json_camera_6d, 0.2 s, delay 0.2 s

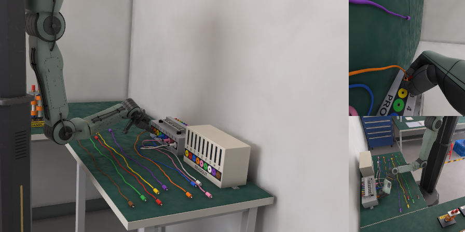R -113 72 2093, 66 53 53, -47 -26 85, 0, tips 21 46 147, 23 70 150, 8 54 75, -14 52 67. Base. Camera 663, 8 -96 -26
{"arm": {"position": [-0.113, 0.072, 2.093], "rotation": [-0.587, 0.805, -0.080, -0.467, -0.256, 0.846], "gripper": 0.000, "thumb": [0.021, 0.046, 0.147], "index": [0.023, 0.070, 0.150], "middle": [0.008, 0.054, 0.075], "ring": [-0.014, 0.052, 0.067]}, "base": [0.000, 0.000, 0.000]}

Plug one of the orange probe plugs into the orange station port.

{"arm": {"position": [-0.113, 0.071, 2.092], "rotation": [-0.581, 0.811, -0.069, -0.459, -0.257, 0.850], "gripper": 0.000, "thumb": [0.023, 0.074, 0.134], "index": [0.028, 0.037, 0.134], "middle": [0.008, 0.055, 0.075], "ring": [-0.014, 0.052, 0.067]}, "base": [0.000, 0.000, -0.001]}
